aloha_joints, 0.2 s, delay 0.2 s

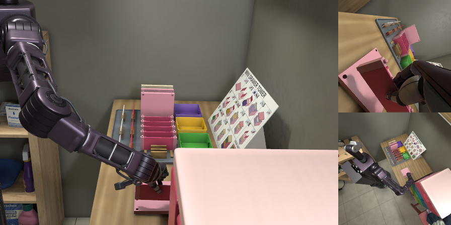R joints -7 76 -27 80 147 -40 -130, 383 -415 866, 40 -2 -92, 33 93 13, 0, tips 12 33 105, 20 44 106, 6 45 106, -8 35 48, -18 35 44. Torso joints 756. Base. Camera 16 -1231 1525, 39 82 -42, 91 -41 5
[-0.127, 1.329, -0.468, 1.393, 2.558, -0.693, -2.262, 0.00, 0.012, 0.033, 0.105, 0.020, 0.044, 0.106, 0.006, 0.045, 0.106, -0.008, 0.035, 0.048, -0.018, 0.035, 0.044, 0.756, 0.000, 0.000, 0.000]

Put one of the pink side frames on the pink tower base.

[-0.186, 1.262, -0.373, 1.328, 2.505, -0.728, -2.310, 0.00, 0.013, 0.043, 0.102, 0.019, 0.040, 0.104, 0.005, 0.040, 0.103, -0.008, 0.036, 0.048, -0.018, 0.035, 0.044, 0.757, 0.000, 0.000, 0.000]
